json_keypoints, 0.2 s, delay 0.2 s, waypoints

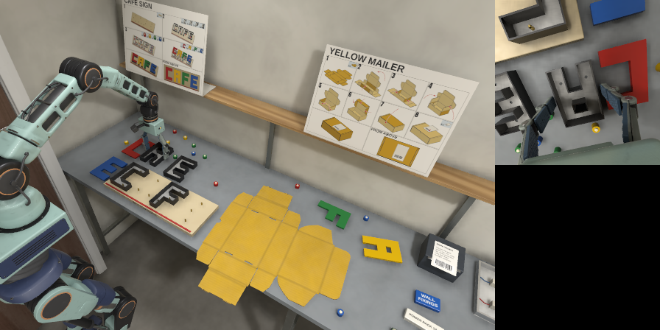R 630 91 807, -1 0 -100, -3 100 0, 103. Base. Camera -151 -836 1760, 66 36 -66, 52 -85 5
{"arm": {"points": [631.1, 90.8, 926.7, 631.8, 29.1, 806.8, 628.7, 152.3, 806.7]}, "base": [0.0, 0.0, 0.000]}

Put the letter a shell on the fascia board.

{"arm": {"points": [631.0, 90.8, 926.7, 631.5, 41.7, 806.8, 629.0, 139.7, 806.7]}, "base": [0.0, 0.2, 0.000]}
